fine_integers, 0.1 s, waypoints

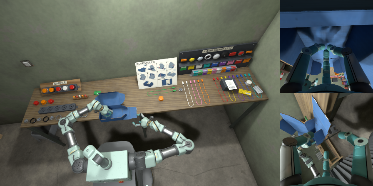R 428 -195 901, 52 71 -48, -80 19 -57, 74, tips 0 -46 147, 39 22 146, -39 23 146. L 534 71 880, 6 -32 -95, 87 47 -11, 6, tips 0 10 147, 11 -6 148, -9 -5 147. Base. Camera -159 -321 2238, 55 5 -83, -6 -99 -10
42825,-19511,90147,-15304,14070,1375,7426,0,-4551,14657,3876,2244,14649,-3900,2264,14637,53382,7060,88001,14666,25075,-3717,626,0,1036,14652,1147,-580,14772,-886,-501,14692,0,0,0

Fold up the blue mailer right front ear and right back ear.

43582,-19147,91289,-15084,15838,3095,8296,0,-4918,14658,4290,2486,14650,-4285,2501,14638,53299,9586,87211,14697,25137,-3722,538,0,990,14692,971,-529,14708,-846,-459,14652,-47,38,-7
